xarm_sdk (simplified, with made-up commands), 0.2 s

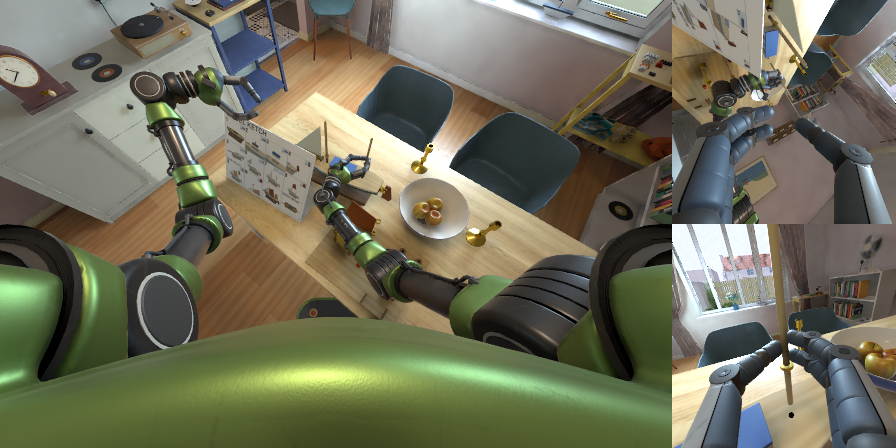R 670 -111 996, 55 -83 -1, -83 -55 -4, 3, tips 0 -9 145, 12 11 146, -12 11 147. L 679 242 1227, 4 -84 -54, 77 -32 55, 24, tips 0 21 145, 12 -20 146, -12 -19 146. Base. Head 0 66. Camera 95 2 1689, 41 0 -91, 0 -100 0
right.set_servo_cartesian([670.1, -111.0, 996.3, -102.6, -87.9, -133.9])
right.set_gripper_position(22)
right.move_thumb(0.0, -9.4, 145.2)
right.move_index(11.5, 10.9, 146.5)
right.move_middle(-11.5, 10.8, 146.8)
left.set_servo_cartesian([678.6, 241.7, 1227.4, 134.4, 39.2, 34.4])
left.set_gripper_position(159)
left.move_thumb(0.0, 20.9, 145.3)
left.move_index(11.5, -20.1, 146.2)
left.move_middle(-11.5, -19.3, 146.1)
base.move(0.0, 0.0, 0.0)
head.move(0.0, 65.9)

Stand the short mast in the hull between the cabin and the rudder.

right.set_servo_cartesian([678.1, -107.7, 981.3, -212.3, -89.9, -22.8])
right.set_gripper_position(0)
right.move_thumb(0.0, 1.4, 140.5)
right.move_index(11.5, 2.1, 142.9)
right.move_middle(-11.5, 1.0, 142.8)
left.set_servo_cartesian([678.3, 241.6, 1227.5, 134.4, 39.1, 34.4])
left.set_gripper_position(157)
left.move_thumb(0.0, 21.0, 145.3)
left.move_index(11.5, -20.2, 146.2)
left.move_middle(-11.5, -19.2, 146.1)
